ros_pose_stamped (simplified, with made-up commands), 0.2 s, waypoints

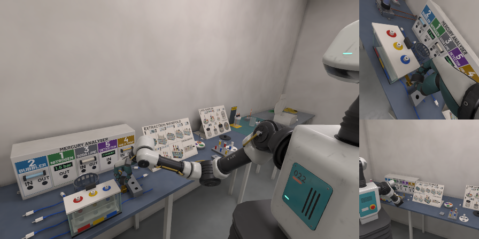R 508 -448 145, 1 1 -100, 89 -46 0, 14, tips 13 33 123, 24 60 125, 6 64 122, -10 41 57, -21 40 52. Base. Camera 398 223 685, -19 -93 -33, -98 17 7
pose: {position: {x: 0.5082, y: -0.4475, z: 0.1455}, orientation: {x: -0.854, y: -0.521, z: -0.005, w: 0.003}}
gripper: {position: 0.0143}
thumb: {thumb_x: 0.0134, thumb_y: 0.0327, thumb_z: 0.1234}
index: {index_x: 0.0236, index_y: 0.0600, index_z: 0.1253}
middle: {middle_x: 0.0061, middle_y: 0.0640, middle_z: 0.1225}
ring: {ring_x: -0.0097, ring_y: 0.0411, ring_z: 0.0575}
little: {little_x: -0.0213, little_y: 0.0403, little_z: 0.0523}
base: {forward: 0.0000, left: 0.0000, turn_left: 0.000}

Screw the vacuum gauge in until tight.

pose: {position: {x: 0.5088, y: -0.4494, z: 0.1459}, orientation: {x: -0.955, y: -0.297, z: 0.000, w: 0.001}}
gripper: {position: 0.0000}
thumb: {thumb_x: 0.0207, thumb_y: 0.0635, thumb_z: 0.1097}
index: {index_x: 0.0208, index_y: 0.0416, index_z: 0.1181}
middle: {middle_x: 0.0055, middle_y: 0.0561, middle_z: 0.1192}
ring: {ring_x: -0.0098, ring_y: 0.0417, ring_z: 0.0569}
little: {little_x: -0.0213, little_y: 0.0413, little_z: 0.0514}
base: {forward: 0.0000, left: -0.0001, turn_left: 0.000}
